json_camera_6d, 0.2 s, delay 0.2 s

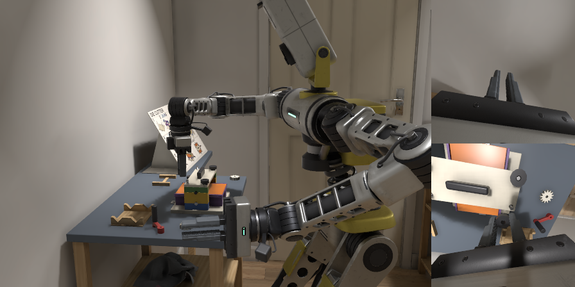R -108 90 1378, 2 98 21, 23 20 -95, 25. L -54 169 839, -99 5 -11, -2 -98 -21, 13. Base. Camera 511, -2 -98 -21
{"right": {"position": [-0.108, 0.090, 1.378], "rotation": [0.974, -0.063, 0.219, 0.227, 0.201, -0.953], "gripper": 0.025}, "left": {"position": [-0.054, 0.169, 0.839], "rotation": [0.119, 0.207, -0.971, -0.024, -0.977, -0.211], "gripper": 0.013}, "base": [0.000, 0.000, 0.000]}

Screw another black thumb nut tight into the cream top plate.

{"right": {"position": [-0.090, 0.095, 1.362], "rotation": [0.817, -0.139, 0.560, 0.577, 0.159, -0.801], "gripper": 0.000}, "left": {"position": [-0.054, 0.169, 0.839], "rotation": [0.119, 0.207, -0.971, -0.024, -0.977, -0.212], "gripper": 0.013}, "base": [0.000, 0.000, 0.000]}
